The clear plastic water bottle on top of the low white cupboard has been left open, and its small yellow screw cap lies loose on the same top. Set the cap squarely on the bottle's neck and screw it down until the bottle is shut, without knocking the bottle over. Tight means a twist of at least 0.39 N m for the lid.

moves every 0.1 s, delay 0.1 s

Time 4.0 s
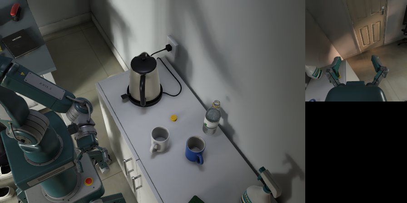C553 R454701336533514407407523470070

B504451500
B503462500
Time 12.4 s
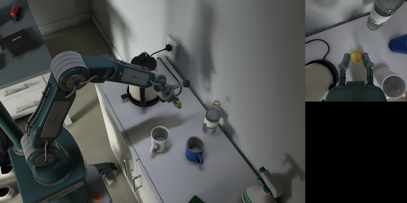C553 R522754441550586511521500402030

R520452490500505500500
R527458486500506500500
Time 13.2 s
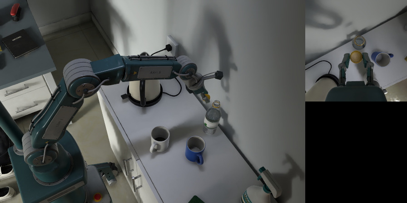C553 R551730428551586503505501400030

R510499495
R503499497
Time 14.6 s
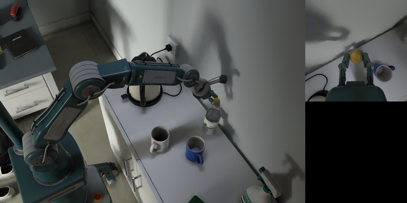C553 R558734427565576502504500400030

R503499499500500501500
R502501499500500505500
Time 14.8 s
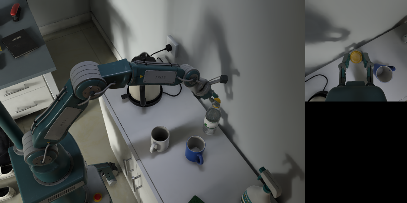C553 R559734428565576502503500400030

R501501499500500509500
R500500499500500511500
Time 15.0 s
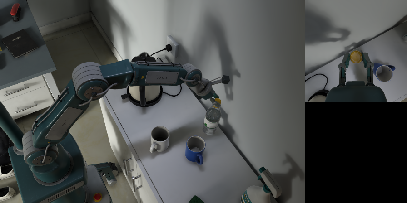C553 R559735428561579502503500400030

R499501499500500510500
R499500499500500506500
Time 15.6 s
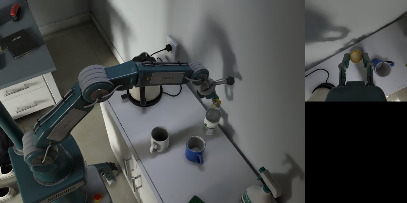C553 R559736427551586502504500400030

hold
R499501500
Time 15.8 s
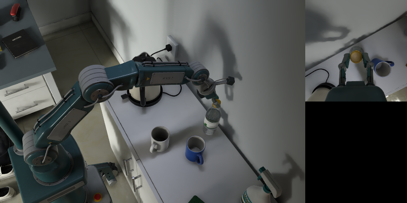C553 R560736427551586502504500400030

R499504500500501500500
R499505500500507500500
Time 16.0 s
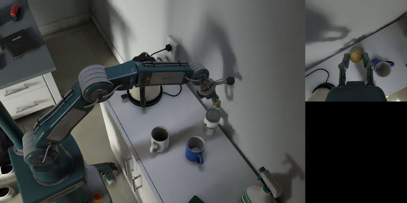C553 R560736427552586502503500400030

R499506500500514500500
R499506500500518500500
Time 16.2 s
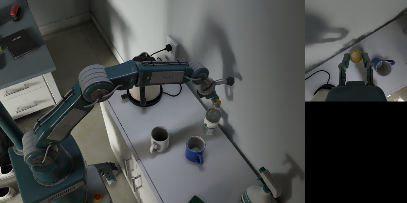C553 R559736427552585497493500400030

R500506501500519501500
R500506501500518501500
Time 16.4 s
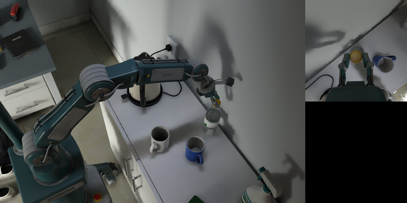C553 R559736427551585492483500401030

R499506500500518501500
R499506500500519501500
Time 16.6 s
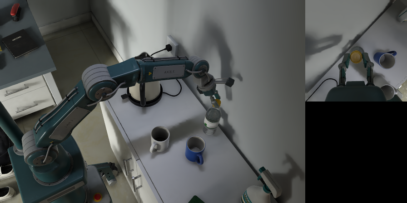C553 R560736428550585485470500404030

R499506500500519501500
R499506500500518501500
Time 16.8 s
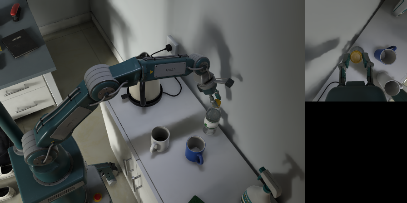C553 R560736428547585478457500410030

R499506500500518501500
R499506500500519501500
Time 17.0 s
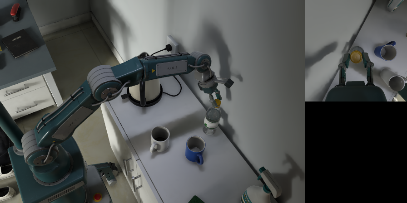C553 R560736428544585472446500416030

R499506500500519501500
R499506500500519501500
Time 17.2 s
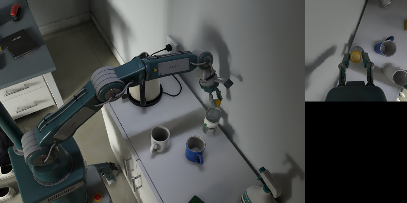C553 R560736428540585466435500424030

R499506500500518501500
R500506500500518501500
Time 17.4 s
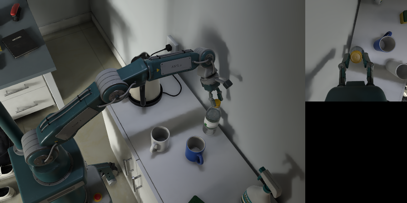C553 R560736428535585461425500434030

R500506499500517501500
R499503499501511501500
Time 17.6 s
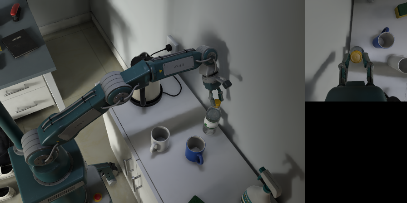C553 R560736428529585457417500444030

R499500499
R498496499
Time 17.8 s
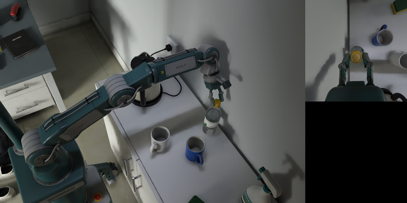C553 R560736428526586456414500449030

R496493499
R491492497
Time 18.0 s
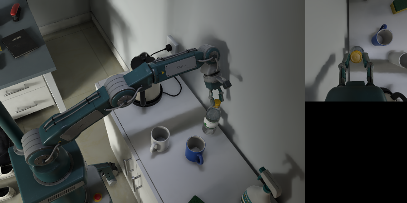C553 R559736428526586456414500449030

R485495495
R482497494
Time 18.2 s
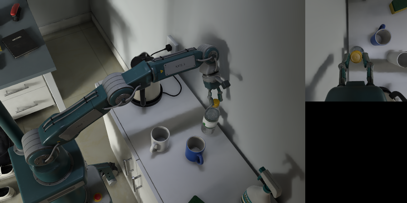C553 R558735427526586456414500449030

R482498495
R488500497
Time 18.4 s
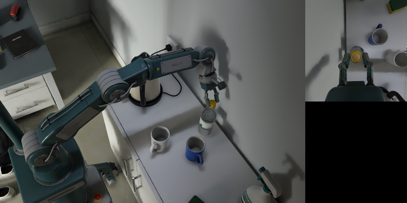C553 R554735426526586456414500449030

R494502499
R498502499
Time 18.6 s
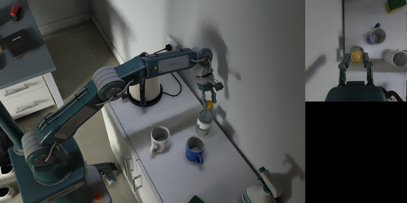C553 R552736426526586456414500449030

R498501499
R499502499
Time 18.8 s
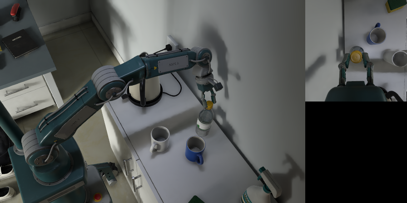C553 R552736426526586456414500449030

hold
hold
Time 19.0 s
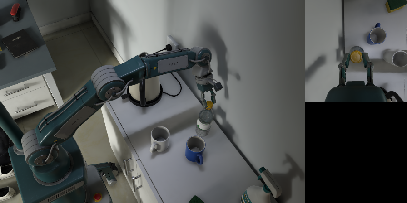C553 R552736426526586456414500449030

R499498499500500500500
hold
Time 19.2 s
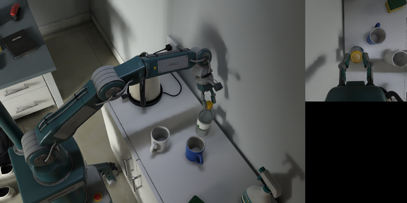C553 R551736426526586456414500449030

hold
hold
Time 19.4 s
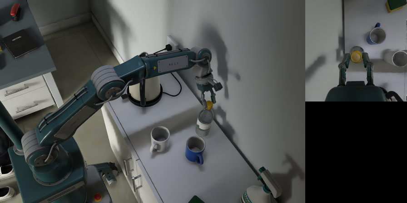C553 R551736426526586456414500449030

R499497499
hold
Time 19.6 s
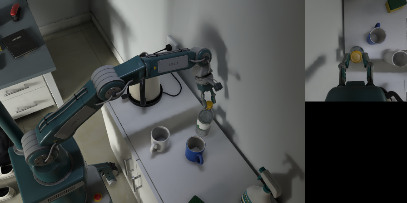C553 R551736426526586456414500449030

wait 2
R499498499500500500511
hold
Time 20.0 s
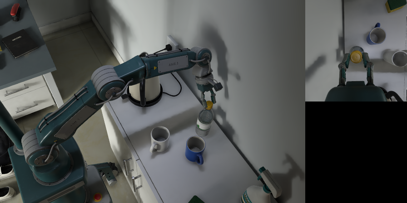C553 R551736426526586456414500449031

hold
hold
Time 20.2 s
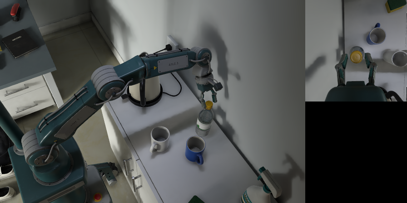C553 R551736426526586456414500449042

R499499499501500501500
R500495499507501504500
